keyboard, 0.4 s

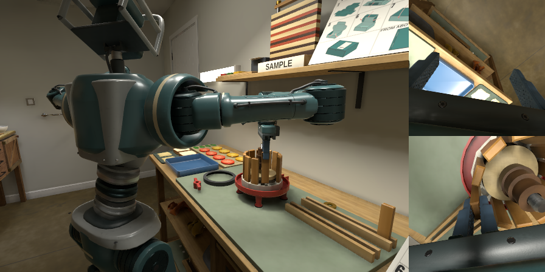R 227 242 786, 0 100 -1, 11 1 99, 11. L -380 108 1062, 0 100 0, -82 0 57, 110. Base. Camera 461, 0 20 98, 100 2 0

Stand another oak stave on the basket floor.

R> a1 f7 w1 x11
